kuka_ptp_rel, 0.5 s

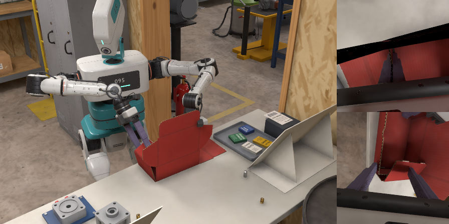R joints 119 29 -107 109 85 -58 -18, 522 -22 915, 50 27 -82, 82 15 55, 87. L joints 106 31 -106 78 101 -81 50, 567 185 836, 10 0 -99, 8 -100 1, 2. Torso joints 213. Base. Camera 1782 -432 1812, -81 34 -49, 39 92 -2

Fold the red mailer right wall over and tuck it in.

R: PTP_REL {A1 -0.81, A2 -0.65, A3 0.57, A4 -2.78, A5 2.31, A6 -0.17, A7 -3.07}
R: GRIP(86.4)
L: GRIP(0.0)
